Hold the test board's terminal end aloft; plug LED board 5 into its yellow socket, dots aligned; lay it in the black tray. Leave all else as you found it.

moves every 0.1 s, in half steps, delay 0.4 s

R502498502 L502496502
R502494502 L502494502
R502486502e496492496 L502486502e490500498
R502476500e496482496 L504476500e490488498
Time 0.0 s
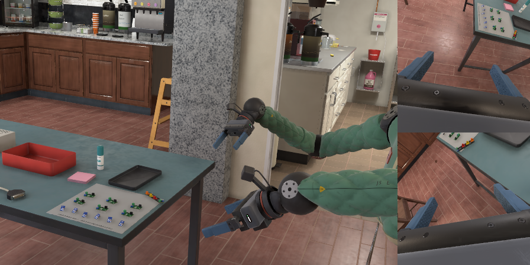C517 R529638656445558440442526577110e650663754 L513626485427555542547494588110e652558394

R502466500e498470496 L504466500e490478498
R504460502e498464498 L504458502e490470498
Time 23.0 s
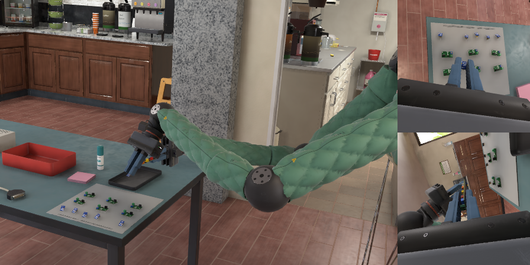C517 R462640625444503417506600500011e619652685 L449640589453577458425490565011e548614509

R495494552498476492500 L540472603492558514500
R495496548500478494500 L538480601494556514500
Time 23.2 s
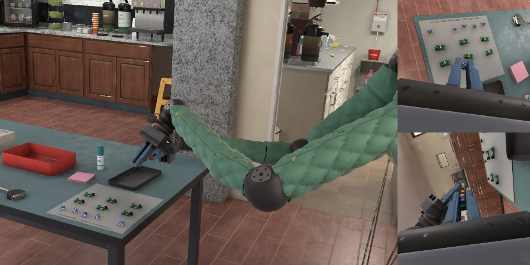C517 R461640631452504412509600499011e615648687 L453635599441573467441488580011e548613508

R495496546500478494500 L538486599494556514500
R495494540500480494500 L530496589494552512500
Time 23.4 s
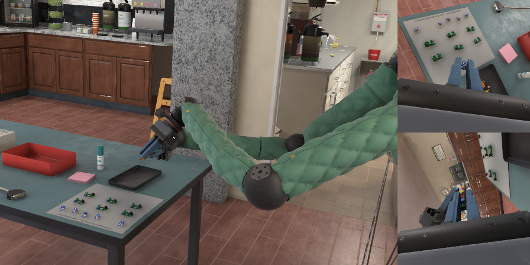C517 R460640636461504408512599499011e610644689 L458632610431569477459489590011e547612508

R497494532500486496500 L524504580494544510500
R498496518500492498500 L513512558498528506500
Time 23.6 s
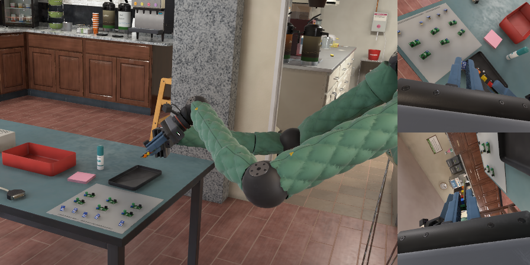C517 R460640642469504405515599499011e605638691 L462630621425565490479490597011e546610508

R500498508 L505512534500514504500
R502494502 L500508514
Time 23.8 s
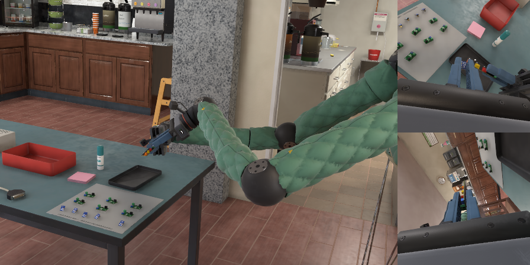C517 R459640647477504403517599500011e600633692 L465629631421561504499492600011e546609508

hold
hold
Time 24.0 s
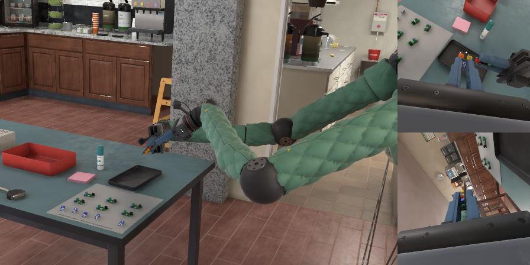C517 R458640650481504402518598501011e596628692 L467630639420559514514495599011e545608509

hold
hold
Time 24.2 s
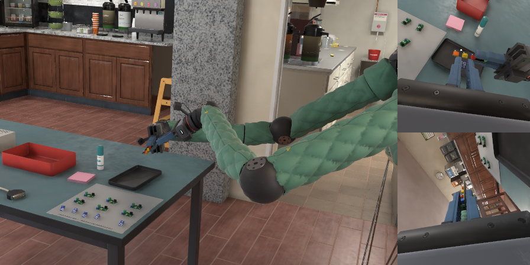C517 R458640651482504402518598501011e595627692 L467631642420558517517495598011e545609511

L502498498
R502496498
hold
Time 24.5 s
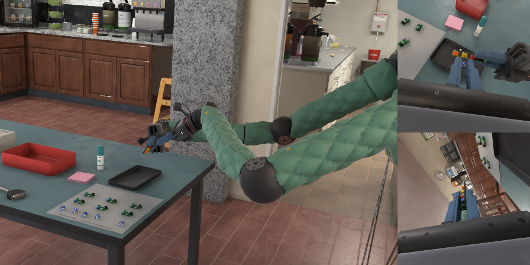C517 R458640651482504402518598501011e595627692 L467632642420558517517494598011e545609511

hold
L484498502
L468502507
L462504509
L464504509
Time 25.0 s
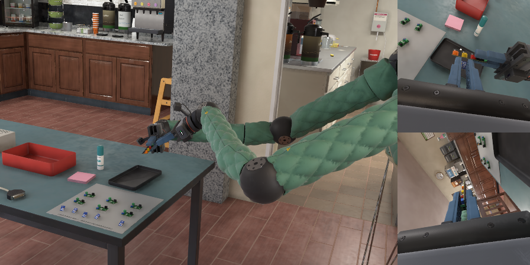C517 R458640651482504402518598501011e595627692 L467632642420558517517494598011e545609511

L468502507500500500500
L474502505
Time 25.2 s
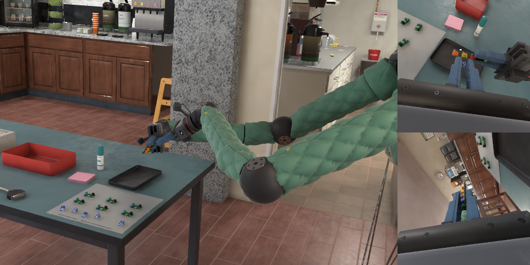C517 R458640651482504402518598501011e595627692 L466632643420558517517494598011e545609512

L484502502
L492500502
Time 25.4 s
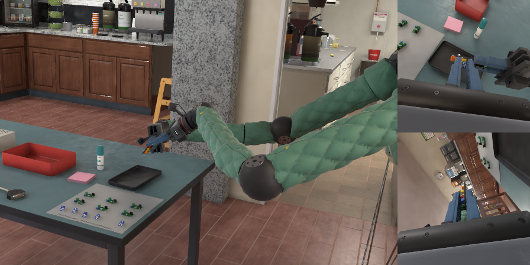C517 R458640651482504402518598501011e595627692 L462633644420558517517495598011e545608514

hold
L500498498
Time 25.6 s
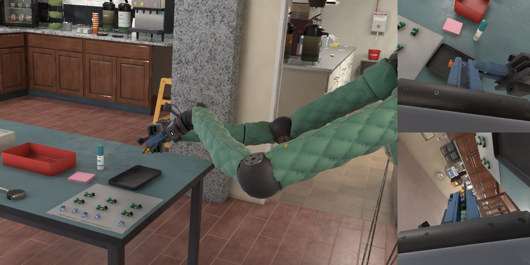C517 R458640651482504402518598501011e595627692 L458634645420558517517495598011e544607516

hold
hold
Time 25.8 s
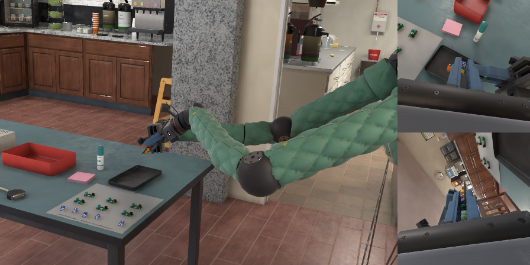C517 R458640651482504402518598501011e595627692 L456634645420558517517495598011e544607517

hold
L504498500
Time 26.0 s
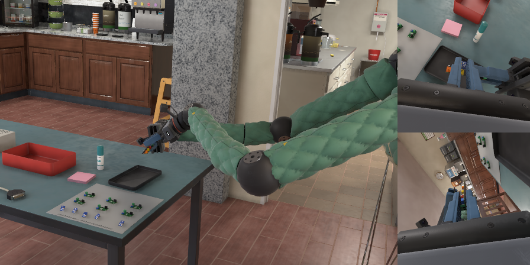C517 R458640651482504402518598501011e595627692 L455634646420558517517495598011e544607518

L504500500
L504502498
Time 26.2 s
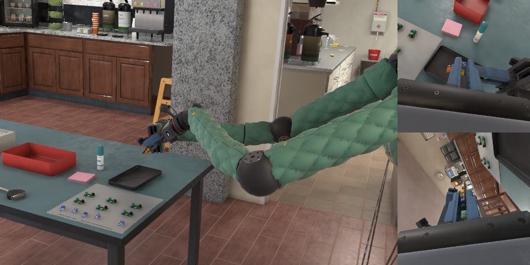C517 R458640651482504402518598501011e595627692 L455635646420558517517495598011e544607517

L502504496
L504504498502500500500
hold
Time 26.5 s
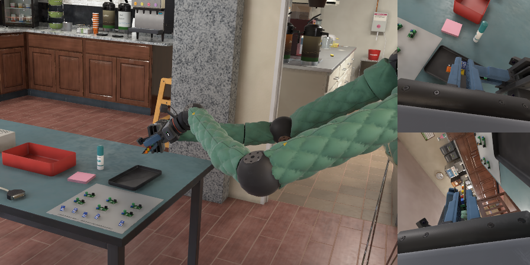C517 R458640651482504402518598501011e595627692 L456635646420558517517495598011e544607518

hold
hold
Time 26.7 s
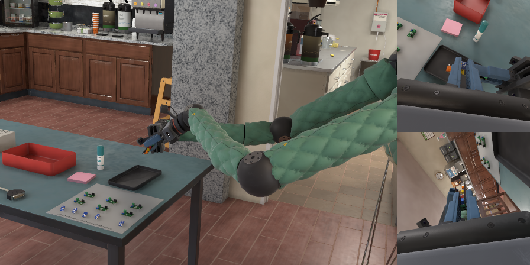C517 R458640651482504402518598501011e595627692 L456635646420558517517495598011e544607518

hold
L502504498
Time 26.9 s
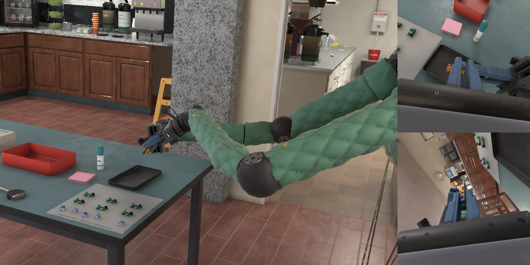C517 R458640651482505402519598502011e595627692 L456636646420558517517494598011e544608517

L504510498502500498500
L504514498
L504516498502500498500
L506518498502500498500
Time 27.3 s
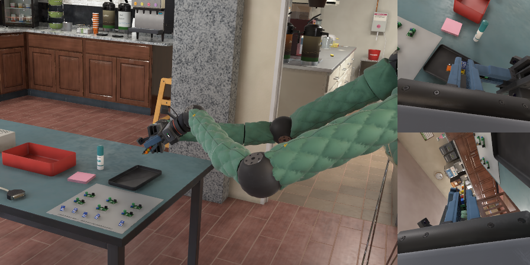C517 R458640651482505402518598501011e595627692 L456636646420558517517494598011e544608517

L506518498502500498500
L504516498
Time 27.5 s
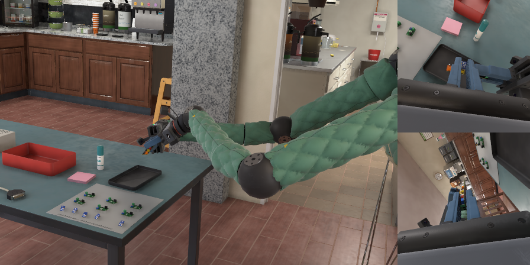C517 R458641651482506402519598502011e595627693 L456637646420558518517493598011e545608517

L504514498
hold
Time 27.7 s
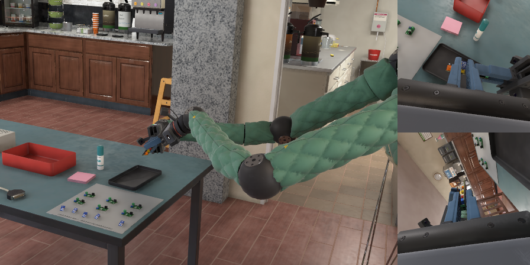C517 R458641651482507402519598503011e595626693 L456637646420557518517492598011e545609517

hold
L502504498
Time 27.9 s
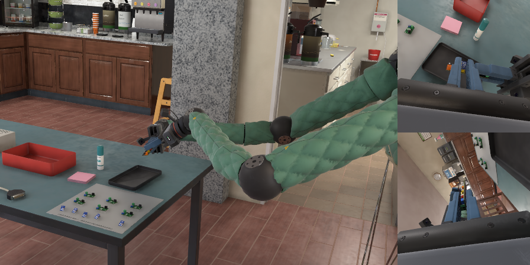C517 R458641651483507402519598503011e595626693 L456638646420557519517492598011e545609517

L502496498496500498500
L500490498
L500488498496500498500
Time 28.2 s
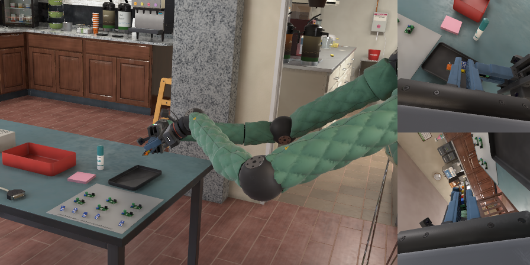C517 R458641651482507402519598503011e595626693 L456638645420557519517492598011e545610517

L500490498
hold
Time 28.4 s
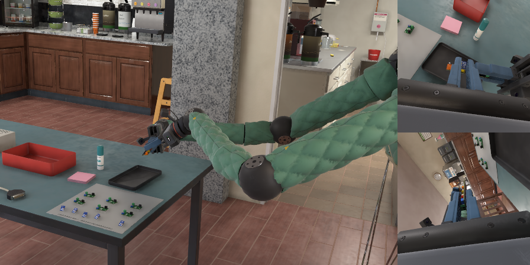C517 R458641651482506402519598503011e595626693 L456638645420557519517492598011e545610517

hold
hold
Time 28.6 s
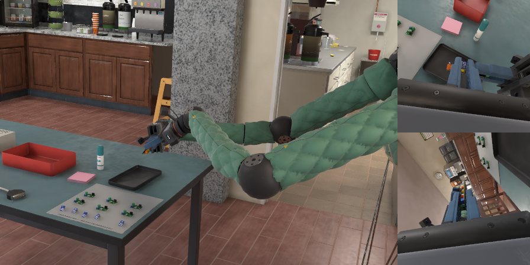C517 R458640651482505402518598502011e595626693 L456637645420558518517493598011e545609517

R504500498502500500533
hold
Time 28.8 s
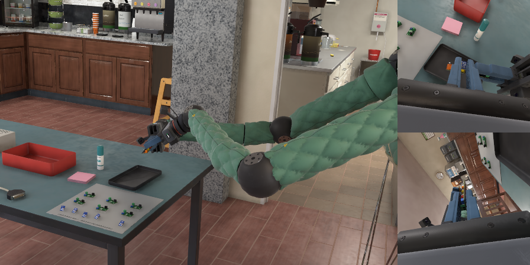C517 R458639651482504402518598501011e595626692 L456636645421558517517494598011e544608517

hold
hold
L502496498
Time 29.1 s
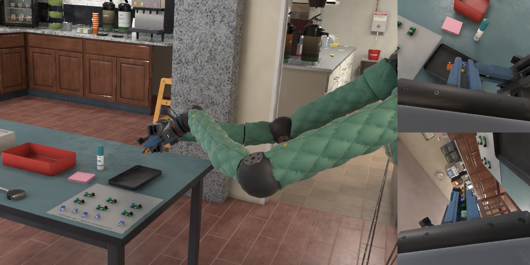C517 R458640651482504402518598500011e595627692 L456636646421558517517494598011e544608517

hold
R502496500
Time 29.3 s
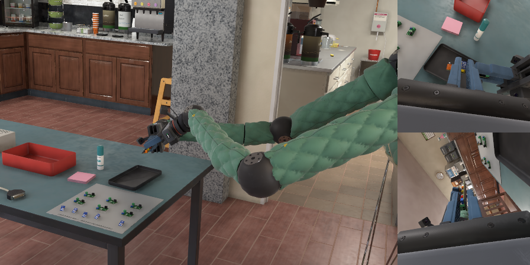C517 R458640651482504402518598501026e595627692 L456636646421558517517494598011e544608517

R504494512
R509494528
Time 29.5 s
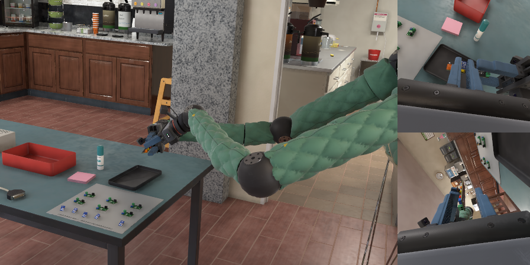C517 R458640651482504402518598501044e595627692 L456636646420558517517494598011e544608517

R511492548
R513492562498500500500 L500498498500502502500
R515490564 L492510498500510506500
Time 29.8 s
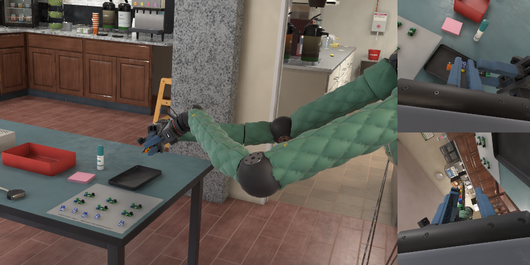C517 R458640652482504402518598501044e595627692 L456636646421558517517494598011e544608517

R513494554 L482528496498518508500
R509492530 L472552495498524510500
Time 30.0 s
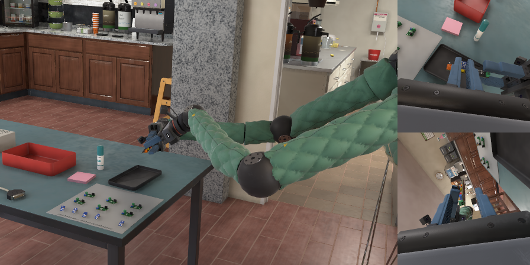C517 R459640656482505402518598501044e595626694 L456636646421558517517494598011e544608517

L464570495498526512500
R502496498 L468580495498522510500
